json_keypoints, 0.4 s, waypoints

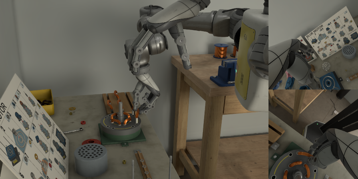R 470 -25 95, 39 16 -91, -84 -34 -42, 3, tips 17 40 134, 26 60 135, 6 60 136, -11 47 60. L 367 350 375, 0 0 -100, -92 -39 0, 104, tips 9 10 133, 25 -112 135, 6 -113 135, -11 -113 131. Base. Camera 321 1020 566, 15 -92 -35, -99 -16 0
{"right": {"points": [423.2, -43.4, 203.9, 479.8, -20.8, 99.8, 460.1, -28.7, 90.0], "thumb": [16.8, 40.1, 134.3], "index": [25.9, 59.7, 135.2], "middle": [6.3, 59.6, 135.6], "ring": [-10.8, 47.0, 60.3]}, "left": {"points": [367.5, 350.6, 494.8, 310.4, 326.4, 374.9, 424.3, 374.5, 374.7], "thumb": [8.8, 9.9, 133.1], "index": [24.9, -112.5, 134.8], "middle": [6.5, -112.6, 135.3], "ring": [-11.4, -113.3, 131.3]}, "base": [0.0, 0.0, 0.000]}

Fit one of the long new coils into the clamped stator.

{"right": {"points": [422.8, -43.9, 195.7, 478.0, -21.9, 91.0, 461.1, -28.7, 82.6], "thumb": [15.8, 54.1, 129.8], "index": [24.4, 53.1, 132.8], "middle": [6.1, 54.3, 133.2], "ring": [-10.8, 46.3, 60.7]}, "left": {"points": [367.9, 350.6, 494.6, 310.7, 326.5, 374.7, 424.6, 374.7, 374.5]}, "base": [0.0, -0.1, 0.000]}
